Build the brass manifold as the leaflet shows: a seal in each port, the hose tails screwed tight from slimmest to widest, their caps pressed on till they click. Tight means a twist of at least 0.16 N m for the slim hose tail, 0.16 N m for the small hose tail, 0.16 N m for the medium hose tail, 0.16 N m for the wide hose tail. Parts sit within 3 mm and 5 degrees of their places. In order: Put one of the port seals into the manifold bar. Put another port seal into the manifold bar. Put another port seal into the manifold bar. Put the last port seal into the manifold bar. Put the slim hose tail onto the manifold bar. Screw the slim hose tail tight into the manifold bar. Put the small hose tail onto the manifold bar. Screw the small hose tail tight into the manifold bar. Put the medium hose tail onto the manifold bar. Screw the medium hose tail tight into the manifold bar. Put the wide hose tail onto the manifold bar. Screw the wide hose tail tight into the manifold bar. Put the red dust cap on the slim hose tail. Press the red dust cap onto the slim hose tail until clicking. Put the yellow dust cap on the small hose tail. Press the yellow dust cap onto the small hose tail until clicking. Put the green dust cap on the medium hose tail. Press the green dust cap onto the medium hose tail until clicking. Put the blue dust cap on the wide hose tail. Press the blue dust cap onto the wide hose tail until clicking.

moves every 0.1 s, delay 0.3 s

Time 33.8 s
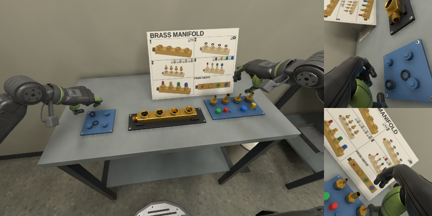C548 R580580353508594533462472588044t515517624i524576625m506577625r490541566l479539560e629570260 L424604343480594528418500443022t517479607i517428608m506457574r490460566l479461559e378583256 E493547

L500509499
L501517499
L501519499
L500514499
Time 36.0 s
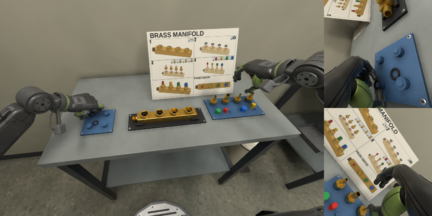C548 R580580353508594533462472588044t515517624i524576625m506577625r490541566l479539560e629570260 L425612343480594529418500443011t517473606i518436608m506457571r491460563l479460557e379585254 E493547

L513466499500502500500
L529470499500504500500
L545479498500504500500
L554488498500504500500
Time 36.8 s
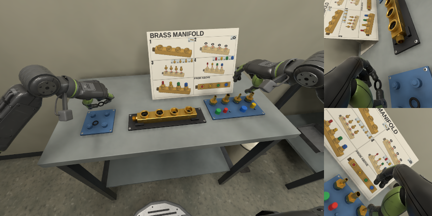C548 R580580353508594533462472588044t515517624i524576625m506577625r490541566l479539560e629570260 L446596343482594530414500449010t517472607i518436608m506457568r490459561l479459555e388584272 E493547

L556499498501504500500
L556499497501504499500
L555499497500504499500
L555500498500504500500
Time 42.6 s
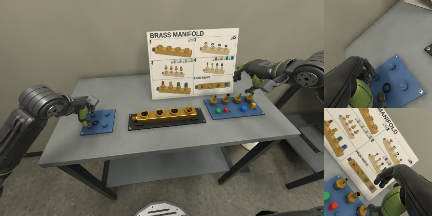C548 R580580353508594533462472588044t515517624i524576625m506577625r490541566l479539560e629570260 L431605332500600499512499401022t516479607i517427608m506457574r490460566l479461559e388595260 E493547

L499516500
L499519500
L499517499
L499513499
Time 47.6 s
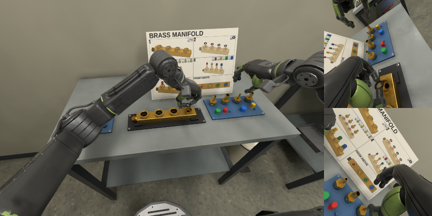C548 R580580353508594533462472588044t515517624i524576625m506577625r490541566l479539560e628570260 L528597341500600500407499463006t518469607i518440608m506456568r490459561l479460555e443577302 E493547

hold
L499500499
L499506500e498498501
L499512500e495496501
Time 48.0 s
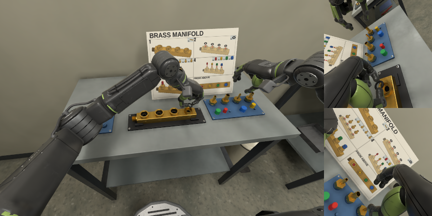C548 R580580353508594533462472588044t515517624i524576625m506577625r490541566l479539560e628570260 L529597342500600500407500463006t518469607i518440608m506456568r490459561l479460555e444577302 E493547

L499512500
L499510499
hold
L499501499
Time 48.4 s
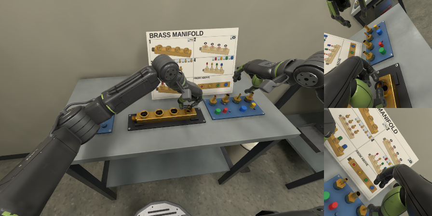C548 R580580353508594533462472588044t515517624i524576625m506577625r490541566l479539560e628570260 L529602342500600500407500463006t518469607i518440608m506456568r490459561l479460555e442576302 E493547

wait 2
Lt500500499i500502499
Lt500499500i500501500
Lt500502500i500498500
Lt500505501i500495500
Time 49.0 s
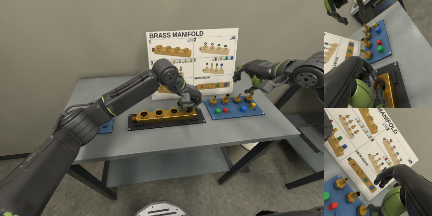C548 R580580353508594533462472588044t515517624i524576625m506577625r490541566l479539560e628570260 L529603342500600500407500463006t518469607i518440608m506456568r490459561l479460555e442578302 E493547

Lt499511500i499488500m500500502r500500501l500500501
Lt499508500m500501504r500500502l500500502
Lt499504499i499493499m500501505
Li499498499r500500502l500500502
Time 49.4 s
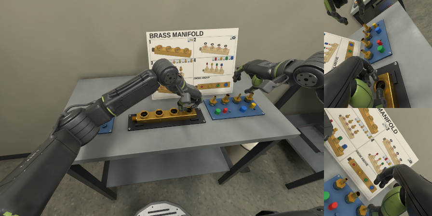C548 R580580353508594533462472588044t515517624i524576625m506577625r490541566l479539560e628570260 L529603342500600500407500463012t518473607i518436608m506456568r490459561l479460555e442578302 E493547

L499494498m500500502r500500502
L499487499r500500502l500500502
L499483499r500500502
L499483499m500500501l500501501
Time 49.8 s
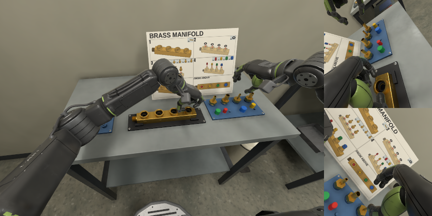C548 R580580353508594533462472588044t515517624i524576625m506577625r490541566l479539560e628570260 L529603342500600500407500463022t517479606i517427607m506457573r490459563l478460557e442577302 E493547

L499487498r500501501
hold
Ll501500501
hold
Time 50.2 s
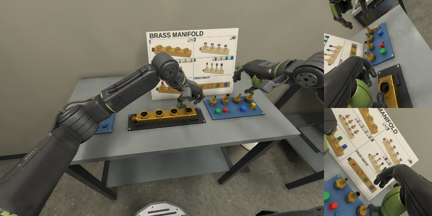C548 R580580353508594533462472588044t515517624i524576625m506577625r490541566l479539560e628570260 L529597342501600500407501463022t517479606i517427607m506457574r490459565l478460559e442574303 E493547

hold
R500499500500501500500 L490494497
R501501501499503500500 L479489494
R502503502498506501500 L465484490
R503504503497508502500 L455483486501499501500
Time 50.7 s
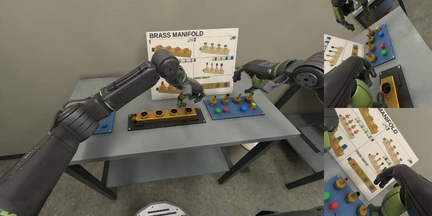C548 R580580353508594533462472588044t515517624i524576625m506577625r490541566l479539560e628570260 L529596342500600500407500463022t517479606i517427607m506457574r490460566l479461560e441574303 E493547

R503505505496510503500 L449486485503498502500
R504506505496510503500 L448490484504497503500
R505506505496510502500 L448494484504497503500
R506506505496511502500 L447494484504496503500e455499481
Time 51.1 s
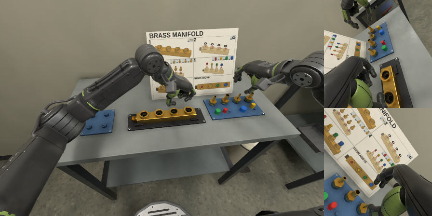C548 R581582354508595529471475592044t515517624i524576625m506577625r490541566l479539560e627572263 L513590338500600502408500462022t517479606i517427607m506457574r490460566l479461560e425574300 E493547

R505506505497511503500 L447495483503496503500e455497478
R504506505497510503500 L447494484504497503500
R504506505496510502500 L447494484504497503500
R505506506496511502500 L446494484504496503500
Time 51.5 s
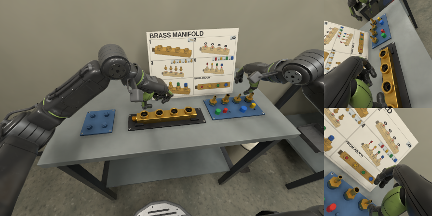C548 R584585356508597522488480597044t515517624i524576625m506577625r490541566l479539560e624576267 L490587332495600509410500457022t517479606i517427607m506457574r490460566l479461560e406574292 E493547

R505506506496511502500 L447495484504496503500
R505506505496510502500 L448495484504497503500
R505506505496510503500 L448495484504497503500
R505506505496511503500 L447495484504496503500
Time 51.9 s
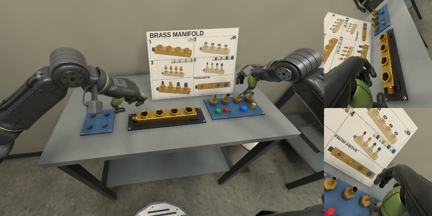C548 R586589359507599514504485599044t515517624i524576625m506577625r490541566l479539560e621578272 L468585325491598515412499452022t517479606i517427607m506457574r490460566l479461560e388573278 E493547

R506506505496511502500 L446495484504496503500
R505506505497510502500 L448495485505497503500
R505506505497510502500 L448495485505497503500
R505505504497509502500 L448495485504496503500
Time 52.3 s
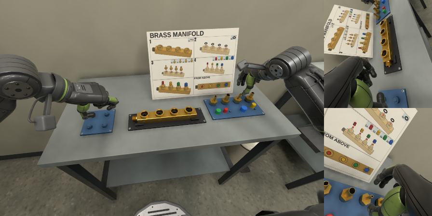C548 R589592361505600507520492598044t515517624i524576625m506577625r490541566l479539560e618580277 L445583319486597521415499447022t517479606i517427607m506457574r490460566l479461560e374569257 E493547

R504505503497507502500 L451495485504496503500
R504504503498506502500 L457495486504497502500
R503502502498505501500 L466496489503498502500
R502501501499503500500 L476497493502498501500
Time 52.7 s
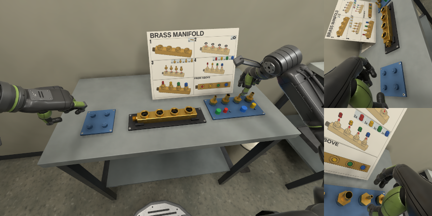C548 R591595363502600502533498594044t515517624i524576625m506577625r490541566l479539560e616582280 L423581314481594527418499443022t517479606i517427607m506457574r490460566l479461560e366557230 E493547

R501501501 L488498496
R501500500500501500500
hold
L500500500
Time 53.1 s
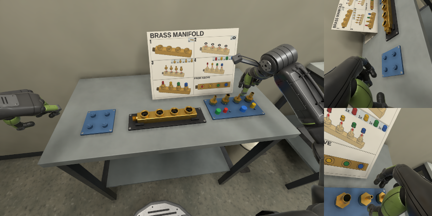C548 R592596365501600499539500592044t515517624i524576625m506577625r490541566l479539560e615582282 L409580310478593530420500440022t517479606i517427607m506457574r490460566l479461560e367546217 E493547

R500500499
R500507499
R500515498
R501521498
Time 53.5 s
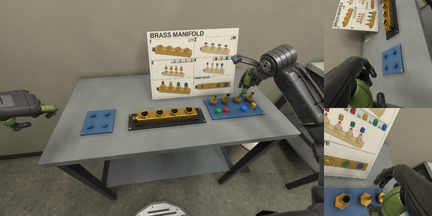C548 R592597365501600499540501592044t515517624i524576625m506577625r490541566l479539560e615582282 L409580310478593530420500440022t517479606i517427607m506457574r490460566l479461560e367546217 E493547

R501523498500500501500
R500520499
R500513499
R500506499
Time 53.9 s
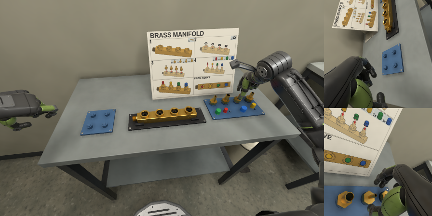C548 R592604364501600499540501592044t515517624i524576625m506577625r490541566l479539560e615585278 L409580310478593530420500440022t517479606i517427607m506457574r490460566l479461560e367546217 E493547

hold
hold
hold
hold
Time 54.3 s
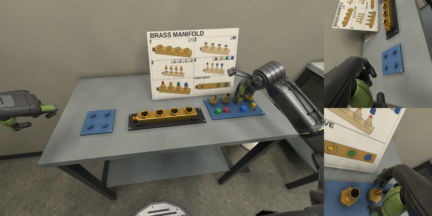C548 R592609364500600499540501592044t515517624i524576625m506577625r490541566l479539560e615586277 L409580310478593530420500440022t517479606i517427607m506457574r490460566l479461560e367546217 E493547

hold
R501499500
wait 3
Rt500505500i500495500m500496500
hold
Ri500495500m500496500
Rt500503500i500495500m500496500
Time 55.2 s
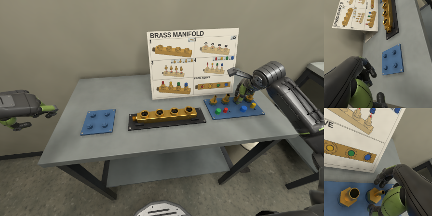C548 R592609364500600499540501592044t515517624i524576625m506577625r490541566l479539560e615586277 L409580310478593530420500440022t517479606i517427607m506457574r490460566l479461560e367546217 E493547

Rt500503500i500495500m500496500
Ri500495500m500496500
Rt500500501i500495500m500496500
Rt500498500i500495500m500496500
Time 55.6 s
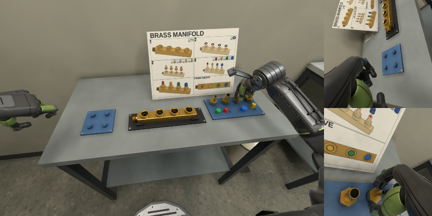C548 R592609364500600499540501592033t515522624i524569625m506571625r490541566l479539560e615586277 L409580310478593530420500440022t517479606i517427607m506457574r490460566l479461560e367546217 E493547

Ri499500500m500496500
Ri500501500m500496501
Rm500496500
Rt500505499i500496499m500499499l500500499
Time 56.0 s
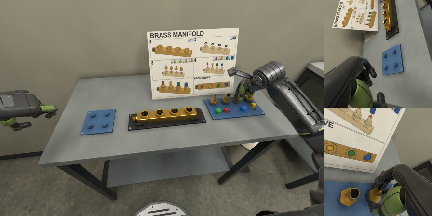C548 R592609364500600499540501592029t515522624i524565626m506566625r490541566l479539560e615586277 L409580310478593530420500440022t517479606i517427607m506457574r490460566l479461560e367546217 E493547

Rt501510499i499493499m500497498r500500497l500500497
Rt501510499l501500497
R500495499500499500500t501511498i499494498m500495498r500500497
R500487499500497500500t501511498r500500497l501501497
R500475499500494500500r500500497
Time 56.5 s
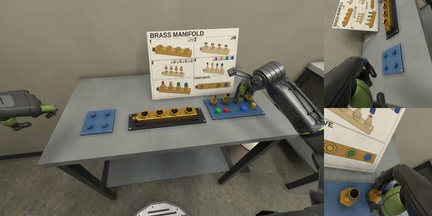C548 R592609364500600499540501592026t515523624i524564626m506565625r490541564l479539558e615586277 L409580310478593530420500440022t517479606i517427607m506457574r490460566l479461560e367546217 E493547

R499463499500490500500r500500497
R492461497500487500500t501512497i499494498m500495498r500500497l500500498
R479468493500484500500t501514497i499493498m500494498l500500498
R466479490500482500500t501515497i499492498m500493498r500501497l500500498 L500499499
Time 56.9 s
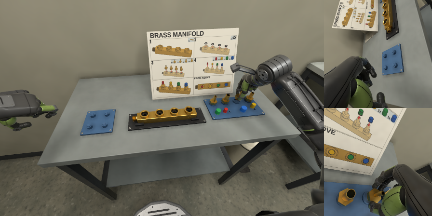C548 R592600364500600499531501595026t515523624i524564625m506564625r490541561l479540555e616583279 L409580310478593530420500440022t517479606i517427607m506457574r490460566l479461560e367546217 E493547

R458489488500481500500t501516496m500493497l500501498
R454496488500481500500
R453498487500481500500i499491497r499501498
R453498487500482501500
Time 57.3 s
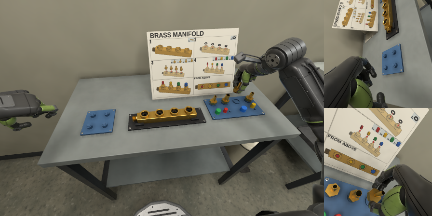C548 R579590361500600499506501600025t515524624i524564625m506564625r490541558l479540552e614581283 L409580310478593530420500440022t517479606i517427607m506457574r490460566l479461560e367546217 E493547

R453498487500482501500
R453499487500481501500
R454498487500482501500
R453499487500482500500
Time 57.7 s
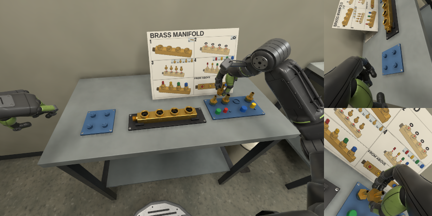C548 R558590356500600499478501598025t515524624i524563625m507564625r490542556l478541551e609584288 L409580310478593530420500440022t517479606i517427607m506457574r490460566l479461560e367546217 E493547

R454498487500481500500
R454499487500481501500
R455499487500482501500
R455499487500482501500
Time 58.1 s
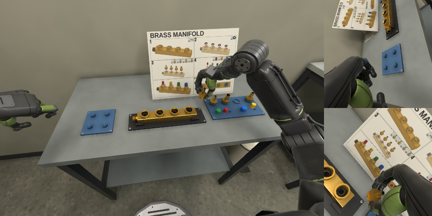C548 R538590351501600499452501588025t515524624i524563625m507564625r490542556l478541551e600586295 L409580310478593530420500440022t517479606i517427607m506457574r490460566l479461560e367546217 E493547

R455499488500482500500
R454500487500481500500
R455499487500481501500
R456499488500482501500
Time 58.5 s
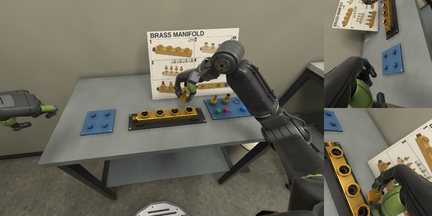C548 R518590346501600499430501571025t515524624i524563625m507564625r490542556l478541551e589587302 L409580310478593530420500440022t517479606i517427607m506457574r490460566l479461560e367546217 E493547

R456499487500482501500
R457500488500482501500
R462501489500484501500t503516496m499494498r500501500l500501500
R472503491500488500500
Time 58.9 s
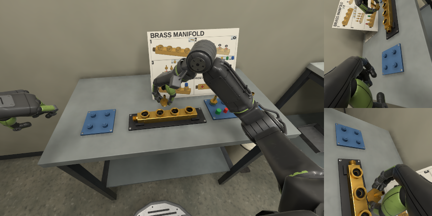C548 R498590341500600499413501549025t515524624i524563625m507564625r490542556l478541551e575587308 L409580310478593530420500440022t517479606i517427607m506457574r490460566l479461560e367546216 E493547

R482504494500491500500
R491503497500495501500
R498501498 L502498499500500501500
hold
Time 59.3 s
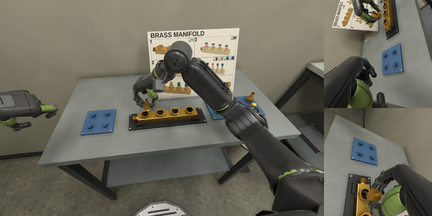C548 R485592337501600499405501531025t515524624i524564625m506564625r490543556l478542551e566586310 L410580310478593530420500440022t517479606i517427607m506457574r490460566l479461560e368546216 E493547

hold
hold
hold
hold
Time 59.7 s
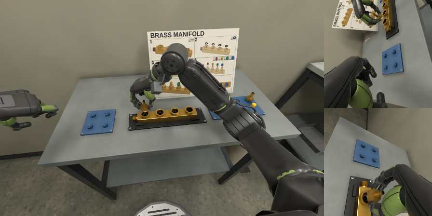C548 R484593337500600499405500530025t515524624i524564625m506564625r490543556l478542551e565587310 L409580310477593530420500440022t517479606i517427607m506457574r490460566l479461560e367546217 E493547

L501499499
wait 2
R501505499
R500511500
R500511500501500500500
R500509499
R501507499
R501505499
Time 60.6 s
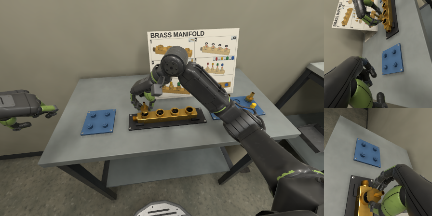C548 R483596337500600499405500530025t515524624i524564625m506564625r490543556l478542551e566589309 L409580310477593530420500440022t517479606i517427607m506457574r490460566l479461560e367546217 E493547

hold
hold
R501500500500507500500t500516496m500495499
R501500500500516500500
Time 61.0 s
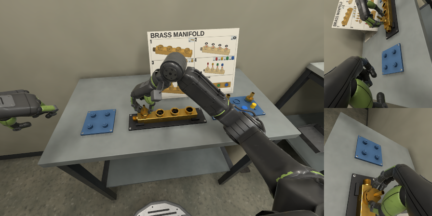C548 R483599337500600500405500530025t516524624i524564625m506564625r490543556l478542551e566590308 L409580310477593530420500440022t517479606i517427607m506457574r490460566l479461560e368546217 E493547

R502500500500526500500
R502500501500535500500
R502501501500541500500
R502500500500545500500e482497503
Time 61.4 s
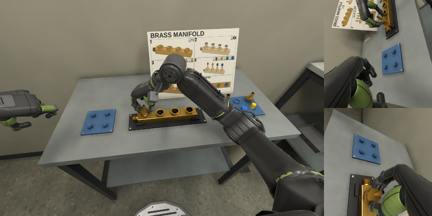C548 R483599337500600500410501544024t514525624i525564625m506564625r490543556l478542551e566591308 L409580310477593530420500440022t517479606i517427607m506457574r490460566l479461560e367546217 E493547

R502500500500547499500t504515496e484482511
R502500500500547499500e483470516
R503500500500544499500e482466516
R502500500500541499500e482454517
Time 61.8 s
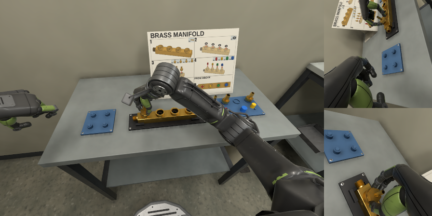C548 R484599337500600499453501588024t513525624i525563625m506564625r490543556l478542551e560589310 L409580310477593530420500440022t517479606i517427607m506457574r490460566l479461560e367546217 E493547

R501500499500541499500
R502500499500544499500
R503500499500546499500
R503500499500548500500t506516496
